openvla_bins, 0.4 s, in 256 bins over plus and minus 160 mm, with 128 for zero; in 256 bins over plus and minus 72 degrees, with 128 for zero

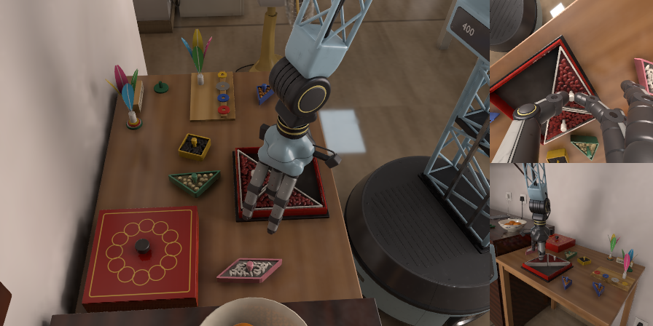R 81 54 960, -4 67 74, -53 61 -59, 7, tips 0 -16 176, 30 97 176, 0 15 178, -30 95 176. Base. Camera 818, 0 -65 -76

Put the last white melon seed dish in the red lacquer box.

128 127 127 128 128 128 21 128 123 129 128 128 128 128 136 130 128 129 128 128 128 128
